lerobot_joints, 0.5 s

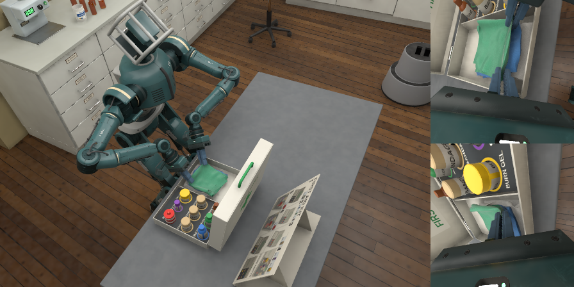R joints 97 77 -118 137 -141 62 168, 416 -286 50, 59 -2 -81, -81 3 -59, 3. L joints 78 4 -100 104 -147 60 16, 416 -173 47, 50 -52 -69, -81 0 -59, 8. Torso joints 326. Base. Camera 1073 -1016 1343, -38 55 -74, 87 49 -8
{"right_j1.pos": 96.7, "right_j2.pos": 76.7, "right_j3.pos": -117.5, "right_j4.pos": 136.6, "right_j5.pos": -141.1, "right_j6.pos": 61.9, "right_j7.pos": 167.6, "right_grip.pos": 3, "left_j1.pos": 78.4, "left_j2.pos": 3.8, "left_j3.pos": -100.2, "left_j4.pos": 103.7, "left_j5.pos": -147.5, "left_j6.pos": 60.2, "left_j7.pos": 16.1, "left_grip.pos": 7, "t1.pos": 326.4, "forward.pos": 0.0, "left.pos": 0.0, "turn_left.pos": 0.0}

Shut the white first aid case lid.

{"right_j1.pos": 97.1, "right_j2.pos": 76.4, "right_j3.pos": -117.0, "right_j4.pos": 136.2, "right_j5.pos": -140.0, "right_j6.pos": 62.1, "right_j7.pos": 166.9, "right_grip.pos": 18, "left_j1.pos": 78.9, "left_j2.pos": 3.9, "left_j3.pos": -99.9, "left_j4.pos": 103.4, "left_j5.pos": -146.7, "left_j6.pos": 59.9, "left_j7.pos": 15.5, "left_grip.pos": 16, "t1.pos": 326.4, "forward.pos": 0.0, "left.pos": 0.1, "turn_left.pos": 0.0}
